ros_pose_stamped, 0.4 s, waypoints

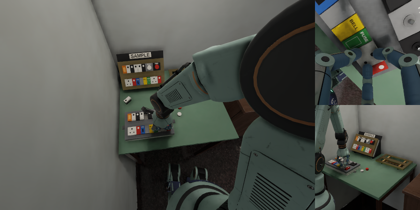R 266 227 59, -1 0 -100, 71 -71 -1, 23, tips 0 -19 146, 16 9 146, -17 10 146. Base. Camera 40 218 666, 50 7 -87, 13 -99 0
pose: {position: {x: 0.2664, y: 0.2274, z: 0.0590}, orientation: {x: -0.924, y: -0.383, z: 0.003, w: 0.003}}
gripper: {position: 0.0225}
thumb: {thumb_x: 0.0000, thumb_y: -0.0192, thumb_z: 0.1463}
index: {index_x: 0.0162, index_y: 0.0094, index_z: 0.1458}
middle: {middle_x: -0.0172, middle_y: 0.0100, middle_z: 0.1459}
base: {forward: 0.0000, left: 0.0000, turn_left: 0.000}

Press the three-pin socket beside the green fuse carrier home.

pose: {position: {x: 0.2662, y: 0.2273, z: 0.0446}, orientation: {x: -0.924, y: -0.383, z: 0.001, w: 0.001}}
gripper: {position: 0.0065}
thumb: {thumb_x: 0.0000, thumb_y: -0.0112, thumb_z: 0.1424}
index: {index_x: 0.0058, index_y: 0.0036, index_z: 0.1403}
middle: {middle_x: -0.0068, middle_y: 0.0038, middle_z: 0.1403}
base: {forward: 0.0000, left: -0.0001, turn_left: 0.000}
